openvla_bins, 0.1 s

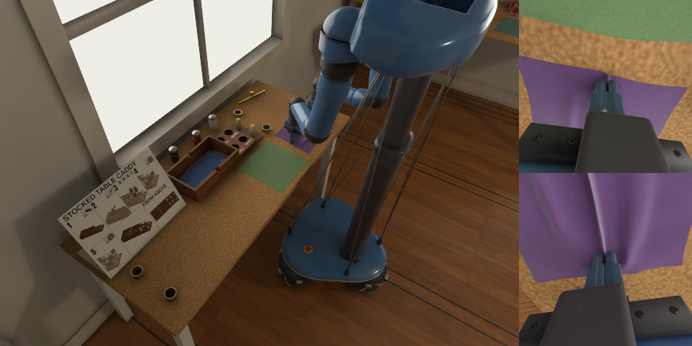R 296 -284 1992, -1 67 74, -80 -45 40, 5. L 172 -165 1882, -1 67 74, -79 -46 40, 2. Base. Camera 2050, 1 -67 -74

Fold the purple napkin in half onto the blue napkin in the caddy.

128 128 128 128 128 128 0 128 128 128 128 128 128 0 128 128 128
